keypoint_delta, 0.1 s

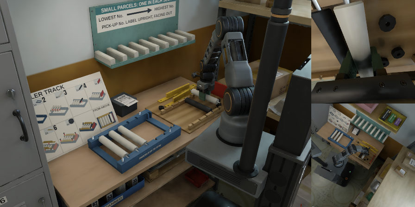R 279 785 1403, 0 100 0, 72 0 70, 31. Base. Camera 852, 0 51 86, 100 -1 0

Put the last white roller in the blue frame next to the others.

R475469478522501521478501478 B500500500
